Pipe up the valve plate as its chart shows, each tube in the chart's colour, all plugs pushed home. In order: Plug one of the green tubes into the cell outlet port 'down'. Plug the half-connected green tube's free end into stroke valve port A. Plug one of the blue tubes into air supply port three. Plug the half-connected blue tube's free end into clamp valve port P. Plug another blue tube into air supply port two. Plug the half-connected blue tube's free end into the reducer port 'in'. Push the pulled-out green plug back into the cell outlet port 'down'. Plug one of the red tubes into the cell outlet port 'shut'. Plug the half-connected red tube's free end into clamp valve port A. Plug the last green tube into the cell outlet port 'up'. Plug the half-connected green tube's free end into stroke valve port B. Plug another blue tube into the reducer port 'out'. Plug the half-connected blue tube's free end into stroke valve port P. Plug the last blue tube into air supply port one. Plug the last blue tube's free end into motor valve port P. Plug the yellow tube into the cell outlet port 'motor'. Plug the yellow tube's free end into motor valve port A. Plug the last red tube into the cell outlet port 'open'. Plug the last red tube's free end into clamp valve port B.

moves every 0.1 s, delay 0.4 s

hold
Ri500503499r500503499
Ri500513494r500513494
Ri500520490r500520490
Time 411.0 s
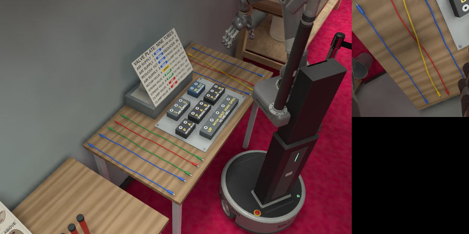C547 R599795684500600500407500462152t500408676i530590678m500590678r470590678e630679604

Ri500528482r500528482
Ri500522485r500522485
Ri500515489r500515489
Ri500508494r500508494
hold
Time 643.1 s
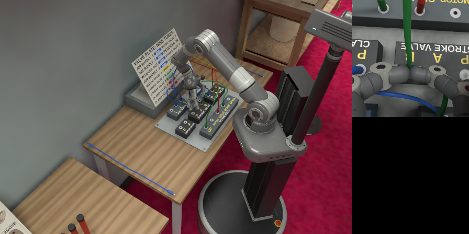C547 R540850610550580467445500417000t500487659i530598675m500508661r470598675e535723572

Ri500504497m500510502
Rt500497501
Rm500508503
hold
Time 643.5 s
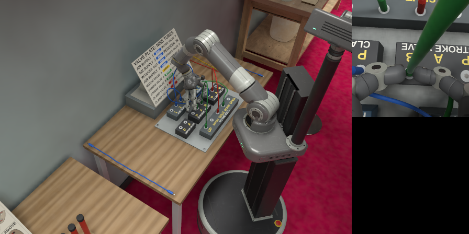C547 R540850610550580467445500416012t500480657i530622659m500515658r470621660e535723572

hold
Rt500503499i500499501m500501500r500499501
Rt500506498i500495504m500495498r500496503
Rt500509497i500491507m500491496r500493505
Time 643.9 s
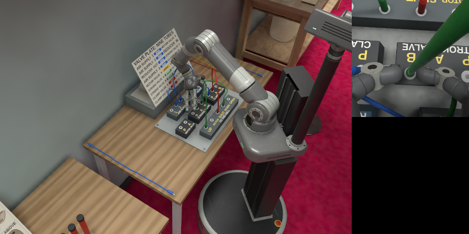C547 R541850610550580468445501416018t500477658i530625657m500518659r470624657e535723572

Ri500492507r500492506
Ri500492506m500496499r500492506
Rt500502500i500492506m500500501r500493505
Rt500499502i500491506m500504503r500492505
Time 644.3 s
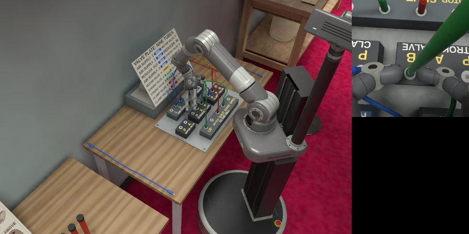C547 R540850610550580468445500416012t500480657i530622659m500515658r470622658e535723572

R498500501i500503498m500504503r500497503
R493492502i500511492r500501500
R487480501t500500501i500515489r500506497
R480469493i500511491m500501501r500507495
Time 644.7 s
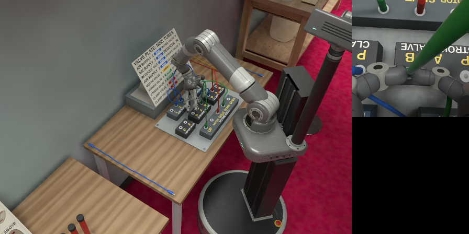C547 R540850610550580467445500416003t500484656i530609670m500511657r470613665e535723572

R475463483i500508493r500507495
R475464477r500505496
R479469478i500505496r500504497
R485477483t500495500m500505500r500506495e498490484
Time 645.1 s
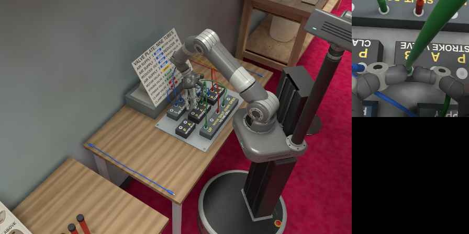C547 R537845610550580468445500416007t500484657i530616665m500513659r470614665e536719569

R489483488
R493490493i500505496
Rt500498500r500501499
hold
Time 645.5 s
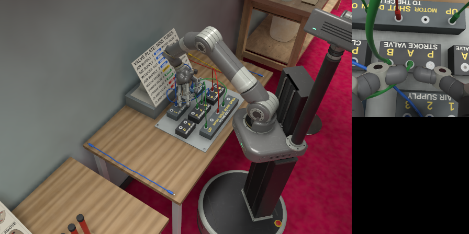C547 R527830601550581468445501417007t500484658i530619662m500514660r470621660e536711560

hold
R500500499
hold
hold
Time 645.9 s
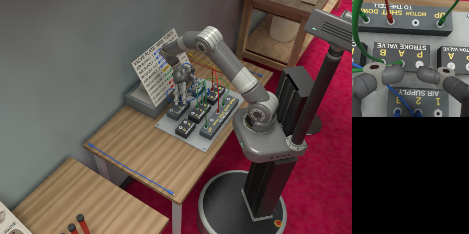C547 R525827599550580467445500417016t500479658i530624658m500519660r470625657e536710559

R500485500
R500467500
R500451501501500501500
R500444501502502503500
R498447503504510505500
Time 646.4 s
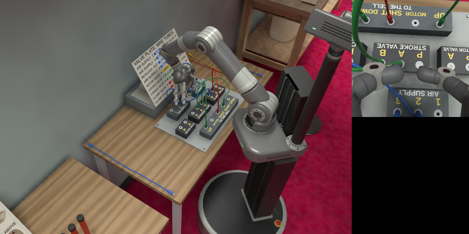C547 R525826598550580467445500417016t500479658i530625657m500519660r470625657e537709558

R497455506505519506500
R495464509505525506500
R492471511505527505500
R488476514506528504500
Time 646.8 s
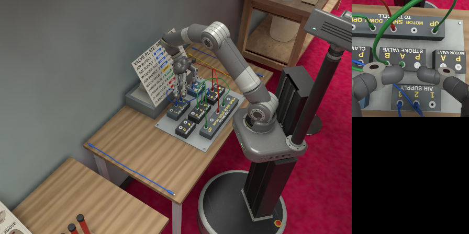C547 R524805599546583468442501419016t500479658i530625657m500519660r470625657e546697552

R486481516506528503500
R485488517505525503500
R484494518505521503500
R484498517503513502500
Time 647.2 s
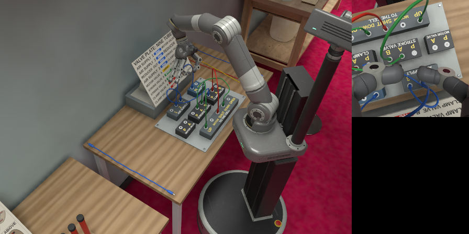C547 R521789603525589463416501446016t500479658i530625657m500519660r470625657e554692551

R486500514502506501500
R492501508501502500500
R497500502
hold
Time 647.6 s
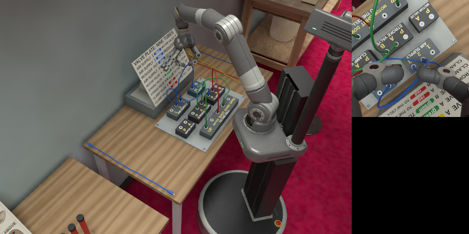C547 R513785611508593464402500479016t500479658i530625657m500519660r470625657e553693553

hold
hold
B499500494
B497500484
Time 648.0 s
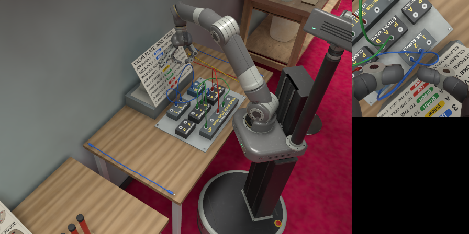C547 R510785614507593464402501482016t500479658i530625657m500519660r470625657e552695555

B494500473
R502500501 B492500463
R502500501 B490500453
B488501444
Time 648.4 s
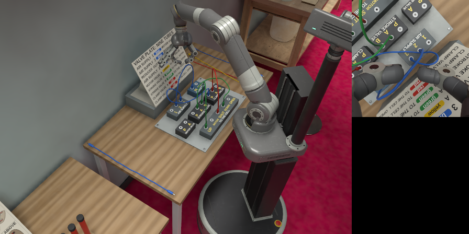C547 R512785615507593465401501483016t500479658i530625657m500519660r470625657e553695556

R501500501 B487501437
B486501432
R501500500500501500500 B485501427
B484501424
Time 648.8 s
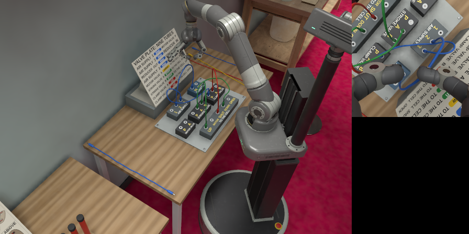C547 R528785628502593464400501495016t500479658i530625657m500519660r470625657e563695565

B483501423
B483501423
B484501425
B485501429
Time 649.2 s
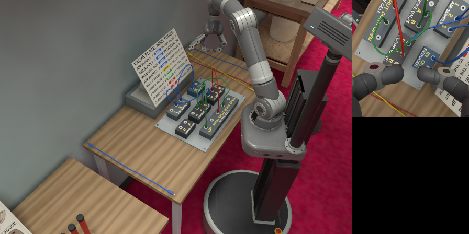C547 R560785644494593464402501518016t500479658i530625657m500519660r470625657e581695576

B486501434
B488501440
B489501448
R498500500 B491501458
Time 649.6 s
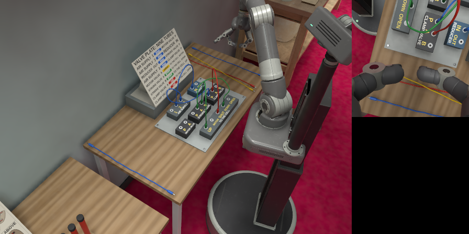C547 R598785654486593467409501540016t500479658i530625657m500519660r470625657e602695582

B493501468
B495500478
R498500500 B498500489
R498499500500499500500
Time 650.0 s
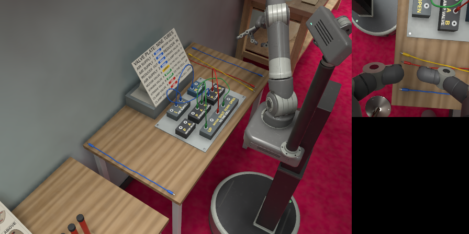C547 R628785655480593470417501556016t500479658i530625657m500519660r470625657e617695584

hold
hold
hold
R502504513502507499500
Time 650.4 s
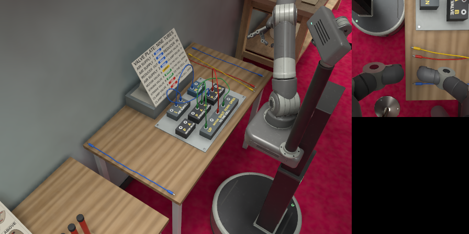C547 R637785654478593471420500560016t500479658i530625657m500519660r470625657e621695584

R503509528504514497500
R505513538505520495500
R506515541506525494500
R506518540506527492500
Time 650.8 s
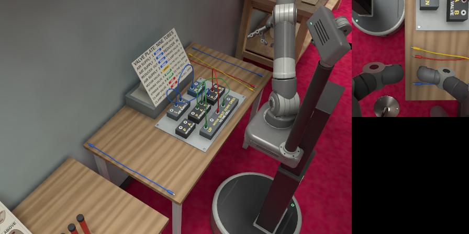C547 R636785655478593471421500561016t500479658i530625657m500519660r470625657e621696585

R505520537506527491500
R503524534505527491500
R503528530505528491500
R503532525504527491500
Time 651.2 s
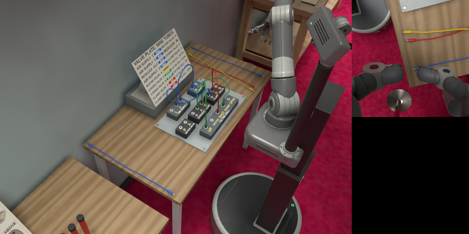C547 R639791672479597485445501583016t500479658i530625657m500519660r470625657e619703593

R502535520503527490500
R501538515502527490500e473526513
R499541511501527490500
R499545507499527490500
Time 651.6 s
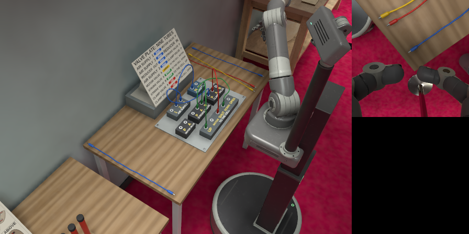C547 R640802686489599496484502599016t500479658i530625657m500519660r470625657e613712600

R500548504498527491500
R500547502498523492500
R500543500498517494500
R499533500500509497500
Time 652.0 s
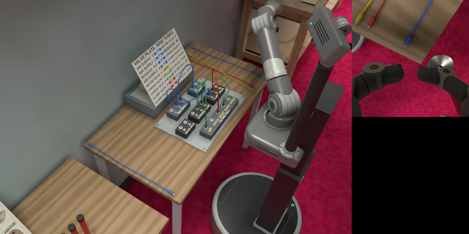C547 R641820693502600498525501597016t500479658i530625657m500519660r470625657e603726607

R500523499
R500511499
R500503500
hold
